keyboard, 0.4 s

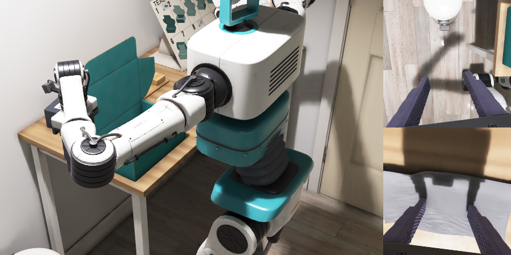R 118 1084 1939, 0 100 0, 84 0 -55, 75. L -288 908 1158, 0 100 0, 45 1 89, 64. Base. Camera 1106, 0 57 82, 100 0 0

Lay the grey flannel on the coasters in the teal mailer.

R> f3
